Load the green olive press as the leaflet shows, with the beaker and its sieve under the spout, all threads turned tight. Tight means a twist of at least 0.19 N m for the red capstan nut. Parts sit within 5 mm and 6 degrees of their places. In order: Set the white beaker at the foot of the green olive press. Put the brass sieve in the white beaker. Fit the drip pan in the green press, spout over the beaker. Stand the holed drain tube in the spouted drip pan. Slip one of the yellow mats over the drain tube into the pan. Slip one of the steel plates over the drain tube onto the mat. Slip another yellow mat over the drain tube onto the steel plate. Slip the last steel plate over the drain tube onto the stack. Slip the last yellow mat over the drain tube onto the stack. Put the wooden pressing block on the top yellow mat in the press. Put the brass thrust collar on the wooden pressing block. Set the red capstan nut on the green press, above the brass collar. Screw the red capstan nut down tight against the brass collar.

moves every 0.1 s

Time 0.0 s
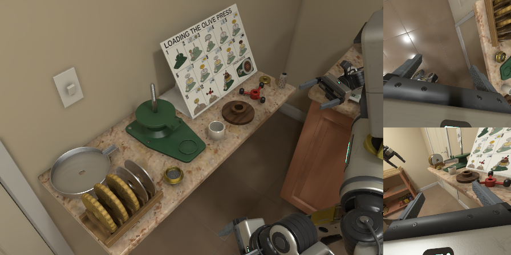C546 R604681475408507462461499592110e697627466 L519672323459590515478474594110e582639257

hold
R500498500 L500498500
R500492500e500492500 L500492500e500492500
R500485500e500484501 L500485500e500483500
R500479500e500478500 L500478500e500478500
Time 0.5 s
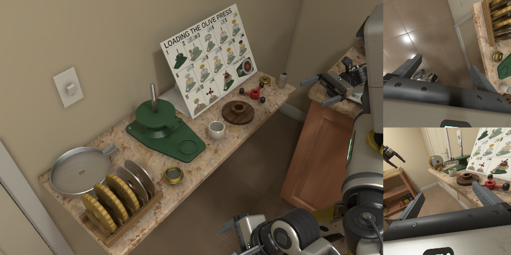C546 R604677475408507462461499592110e697623466 L519668323459590515478474594110e582636257

R500474500e501476497 L500474500e498479500
R500474500e501476497 L500475500e498479500
R500477500e500478499 L500477500e499479500
R500480500e500480500 L500479500e500479500
R500479500e500480500 L500480500e500480500
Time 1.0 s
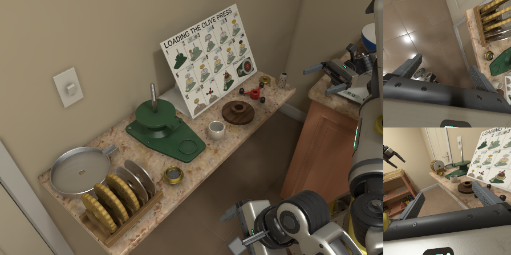C546 R604663475408507461461499592110e697611465 L519654323459590515478474594110e581624257

R500479500e500479500 L500480500e500479500
R500480500e500479501 L500480500e500479500
R500481500e500480501 L500480500e501478500
R500484500e499482503 L500484500e502478500
R500490500e499487504 L500491500e503484500
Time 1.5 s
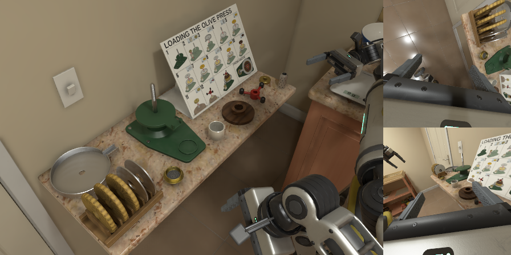C546 R604653475408507462461499592110e697600466 L519644323459590515478474594110e581613257

hold
L500499500
hold
hold
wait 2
R499500498499499500500
